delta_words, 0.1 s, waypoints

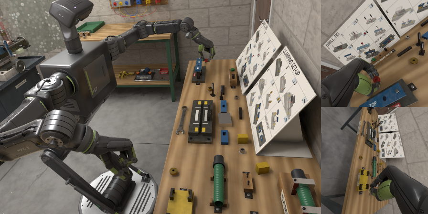R -149 502 464, 27 91 -30, 68 4 73, 0, tips 14 37 124, 18 48 125, 6 44 68, -10 41 60, -22 40 55. L 198 582 1355, -1 100 1, -98 -1 19, 13, tips 15 -32 124, 24 -60 126, 6 -61 125, -10 -43 56, -22 -42 51. Base. Camera 703, -6 54 84, 99 12 0

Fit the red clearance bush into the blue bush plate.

R left 1 tipaway 0t501504499i500502500m500500500r500500500l501500501 L left 43 down 5 away 21 cw 7 tipleft 2 close 13t501486495i498509497m500506498r500500500l501501501 B499499500
